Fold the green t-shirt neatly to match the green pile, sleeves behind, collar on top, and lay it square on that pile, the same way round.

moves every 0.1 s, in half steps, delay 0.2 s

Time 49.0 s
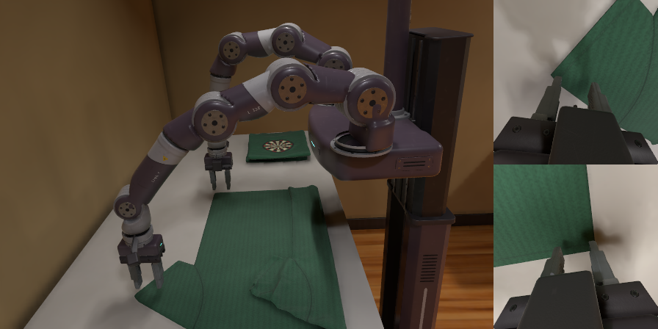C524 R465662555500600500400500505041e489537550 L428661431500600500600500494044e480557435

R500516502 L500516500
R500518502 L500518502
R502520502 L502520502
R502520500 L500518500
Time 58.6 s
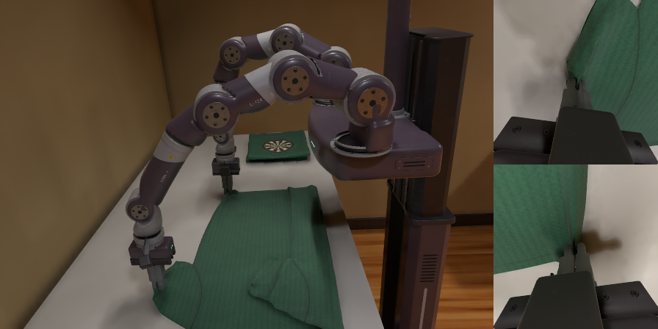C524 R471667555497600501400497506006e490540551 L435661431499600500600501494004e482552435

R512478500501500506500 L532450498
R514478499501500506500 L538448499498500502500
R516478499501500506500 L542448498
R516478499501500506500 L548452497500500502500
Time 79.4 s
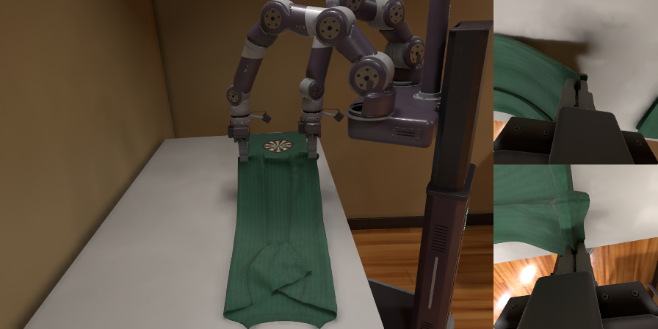C524 R546632547499600500505500600007e575510558 L488631549500600500506500600008e524516532

R503442506 L503440506
R503444506 L503442506
R503448506 L503446504
R503452506 L503450504
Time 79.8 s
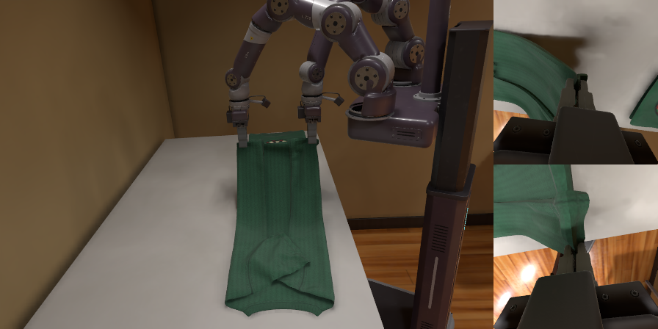C524 R546619548499600500505500600007e582501561 L488618551500600500506500600008e528508530

R505456503 L503454504
R505460503 L503460504
R503468504 L503466504
R502480502 L503480504
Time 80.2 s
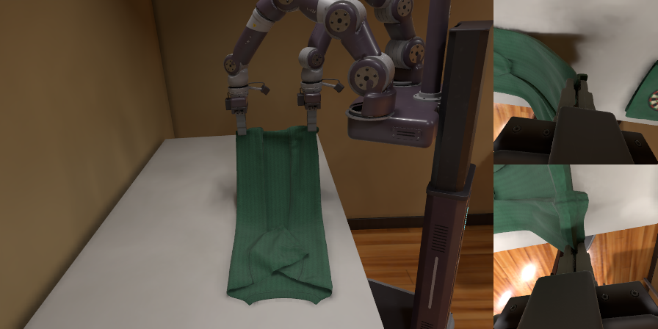C524 R546609549499600500506500600007e587495564 L489608551500600500506500600008e533502528

hold
hold
hold
hold
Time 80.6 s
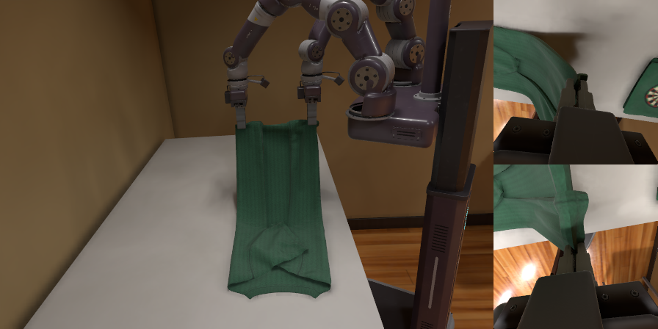C524 R546604549500600500506500600007e590493565 L489603552500600500506500600008e534500527

hold
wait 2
B503496500
B507488500
B513479500
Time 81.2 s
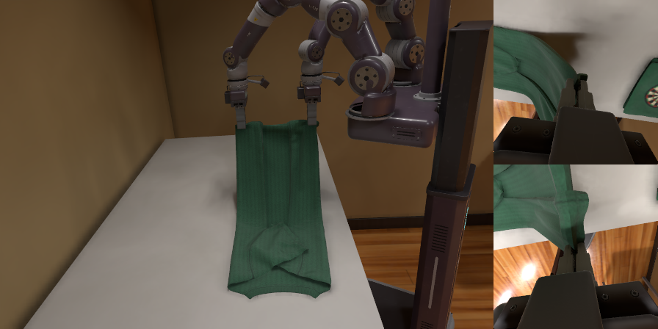C524 R546604549500600500506500600007e590493565 L489603552500600500506500600008e534500527

B518470500
B522463500
B526456500
B530450500
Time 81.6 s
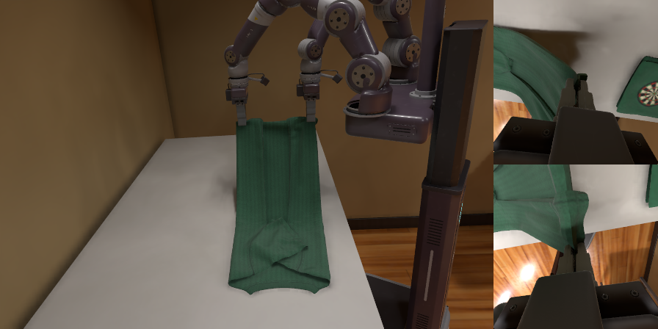C524 R547604560500600501506499600007e590493574 L489603563500600500506500600008e535500537

B532445500
B534442500
B535440500
B536440499
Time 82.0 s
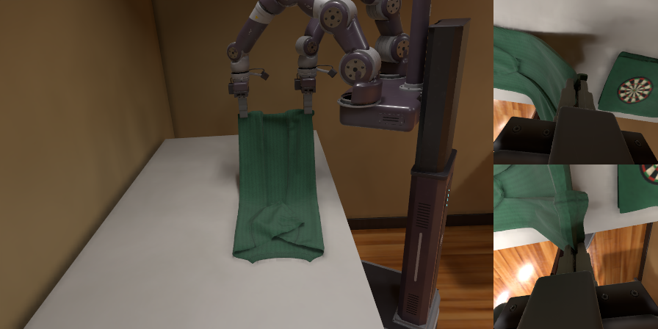C524 R548604585500600500506500600007e591493598 L490604588500600500506500600008e536500560

B536440499
B535442500
B532446500
B529450500
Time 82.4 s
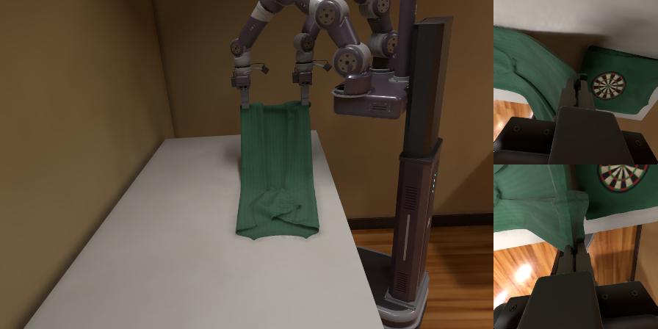C524 R550604615500600500506500600007e593493627 L492603618500600500506500600008e537500590

B526456500
B522463500
B518471500
B513479500
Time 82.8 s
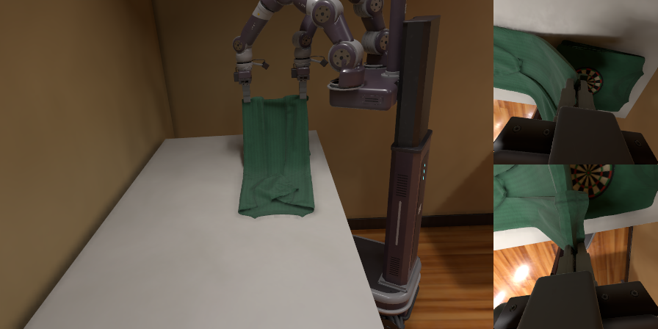C524 R551604637500600500506500600007e594493652 L493603640500600499506500600008e539500615

B507488500
hold
hold
hold
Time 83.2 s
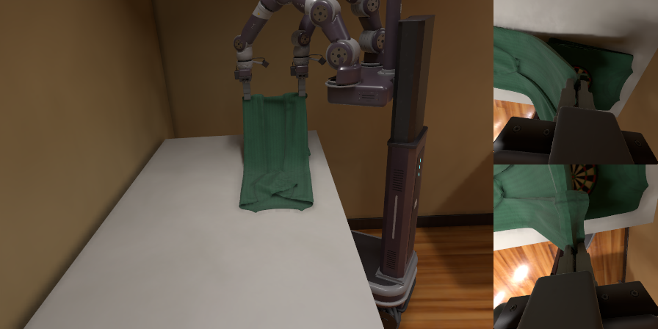C524 R552605649500600500506500600007e595493663 L494604651500600499506501600008e539500626

hold
hold
hold
hold
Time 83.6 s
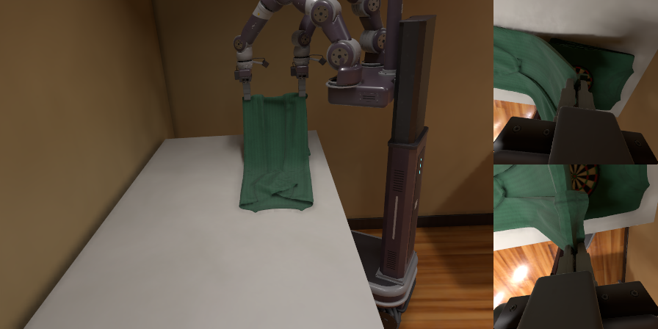C524 R551604647500600501506499600007e595493663 L494603650500600500506500600008e539500626

hold
hold
hold
hold
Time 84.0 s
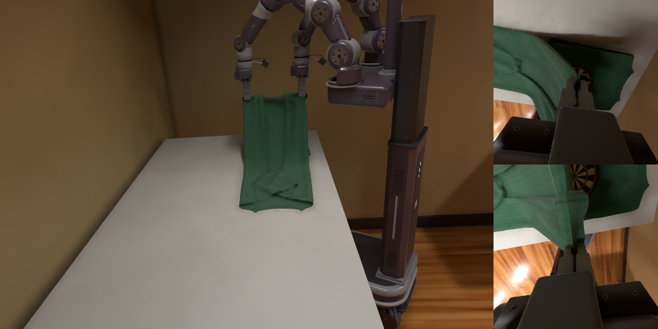C524 R551604648500600500506500600007e595493663 L494603650500600500506500600008e539500626

R502502512 L504502511
R504508522 L504508522
R505512527 L504512530
R506514531 L504514532
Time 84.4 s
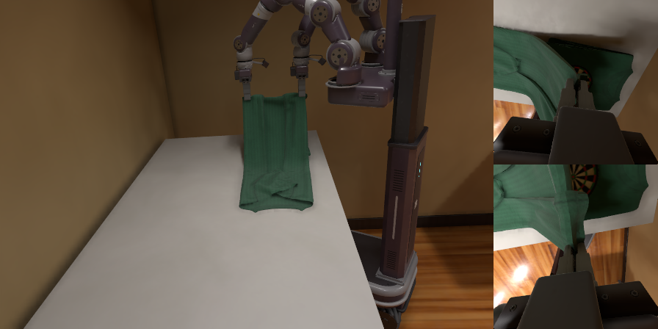C524 R551605649500600500506500600007e595493663 L494604652500600500506500600008e539500626

R505516534 L505514534
R505518536 L507518535
R505522536 L505520538
R505526538 L505524538
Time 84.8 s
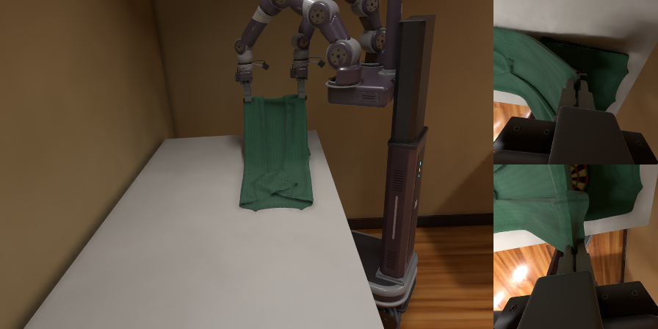C524 R552609655500600500506500600007e593494666 L494608658500600499506501600008e538504630

R504528540 L504528540
R504530540 L504530540
R504534540 L504532540
R504536540 L506536540
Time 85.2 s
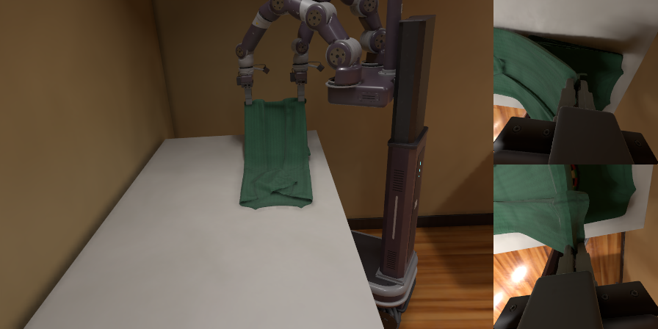C524 R552614662500600500506500600007e590496670 L495613665500600499506501600008e536509636

R505538538 L505538538
R505540536 L505540538
R505544534 L505542534
R503544534 L505544534
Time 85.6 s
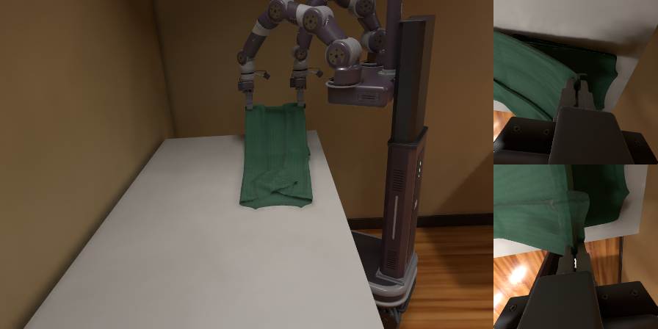C524 R553623672500600500506500600007e585501674 L495622675500600499506501600008e534516642

R502544530 L504546530
R503546528 L503546528
R503546524 L503546526
R502546522 L503546524
